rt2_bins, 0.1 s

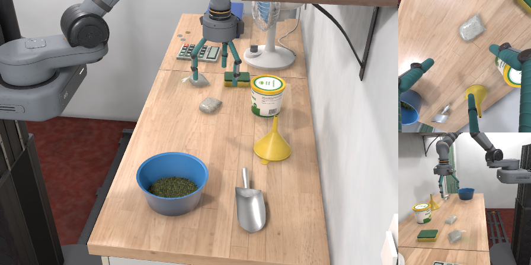R 533 272 165, 0 -1 -100, 18 98 -1, 128. Camera 622 -1027 881, -9 81 -58, 99 11 0

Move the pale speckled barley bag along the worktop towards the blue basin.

0 122 144 117 128 129 122 0
